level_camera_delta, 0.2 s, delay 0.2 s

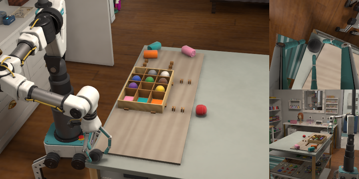R -219 1117 1178, 0 100 0, 40 0 92, 75, tips 0 -44 200, 38 22 199, -38 22 199. Base. Camera 1158, -2 56 83, 100 4 0

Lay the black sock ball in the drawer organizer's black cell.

R500510500500500500501t500500500i500500500m500500500 B500500500
